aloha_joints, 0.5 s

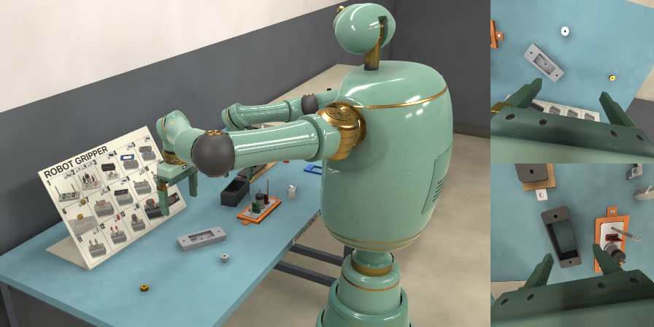R joints 70 9 -74 77 103 -119 5, 488 -17 92, -1 -2 -100, -99 -15 1, 75. L joints 109 68 -110 109 122 -98 70, 431 361 187, 1 0 -100, 0 100 0, 110. Torso joints 381. Base. Camera -373 1303 845, 49 -77 -41, -85 -53 -2
[1.904, 1.189, -1.922, 1.905, 2.130, -1.703, 1.215, 1.00, 1.224, 0.152, -1.291, 1.350, 1.804, -2.073, 0.092, 0.68, 0.381, 0.000, 0.000, 0.000]

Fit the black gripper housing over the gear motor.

[1.904, 1.189, -1.922, 1.905, 2.130, -1.703, 1.215, 1.00, 1.193, 0.131, -1.265, 1.244, 1.713, -2.008, -0.059, 0.68, 0.381, 0.000, 0.000, 0.000]
